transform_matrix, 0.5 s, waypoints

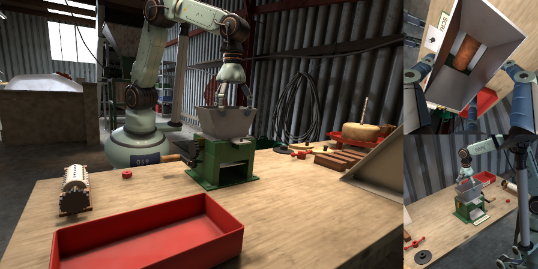R 435 175 241, 1 0 -100, 100 0 1, 111, tips 0 -74 146, 50 34 148, -45 33 148. Base. Camera 996 -246 314, -85 48 -22, 49 87 5
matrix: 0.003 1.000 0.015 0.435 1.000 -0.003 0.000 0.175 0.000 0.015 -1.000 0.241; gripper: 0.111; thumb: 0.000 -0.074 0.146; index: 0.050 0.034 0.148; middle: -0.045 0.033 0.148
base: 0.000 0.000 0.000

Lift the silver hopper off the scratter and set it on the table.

matrix: -0.014 1.000 0.006 0.431 1.000 0.014 0.005 0.193 0.005 0.006 -1.000 0.287; gripper: 0.095; thumb: -0.001 -0.056 0.149; index: 0.049 0.019 0.148; middle: -0.041 0.015 0.147
